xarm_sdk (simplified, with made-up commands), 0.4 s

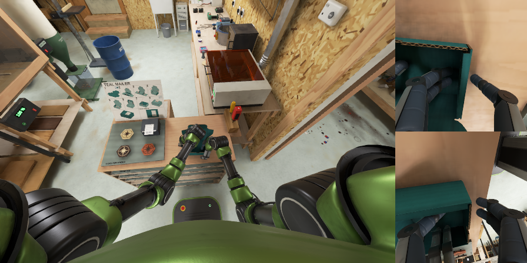R 451 -73 906, -13 37 -92, -99 3 15, 55, tips 0 -37 145, 12 36 147, -12 36 147. L 508 30 900, 7 -1 -100, 7 100 0, 33, tips 0 26 145, 12 -23 146, -12 -24 147. Base. Camera 96 -6 1761, 53 -5 -85, -9 -100 0
right.set_servo_cartesian([450.5, -73.5, 905.8, 170.7, 21.5, -95.1])
right.set_gripper_position(374)
right.move_thumb(0.0, -36.9, 145.4)
right.move_index(11.5, 35.7, 146.6)
right.move_middle(-11.5, 35.8, 146.5)
left.set_servo_cartesian([507.8, 29.8, 900.2, -179.8, 4.1, 176.1])
left.set_gripper_position(219)
left.move_thumb(0.0, 25.7, 145.3)
left.move_index(11.5, -23.3, 146.1)
left.move_middle(-11.5, -24.4, 146.8)
base.move(0.0, 0.0, 0.0)

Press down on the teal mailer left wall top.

right.set_servo_cartesian([448.8, -73.9, 894.2, 168.6, 20.9, -95.8])
right.set_gripper_position(483)
right.move_thumb(0.0, -52.7, 146.4)
right.move_index(11.5, 35.9, 146.5)
right.move_middle(-11.5, 35.5, 146.4)
left.set_servo_cartesian([508.3, 29.4, 930.8, -179.8, 4.1, 176.1])
left.set_gripper_position(229)
left.move_thumb(0.0, 25.6, 145.3)
left.move_index(11.5, -25.6, 146.8)
left.move_middle(-11.5, -24.9, 146.9)
